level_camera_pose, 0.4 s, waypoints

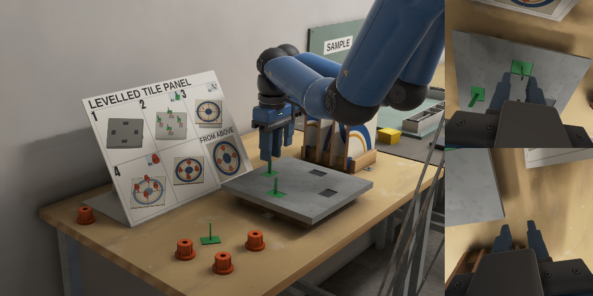R 163 494 1416, -1 100 0, -76 -1 65, 28. L 118 476 1259, 0 100 1, 67 0 75, 28. Base. Camera 579, 0 34 94, 100 0 0
R541623604499600500424499565028 L530619565500600501567500575028 B500500500

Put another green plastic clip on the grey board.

R556621582500600500414500552028 L529615539496600506552497585028 B499500500
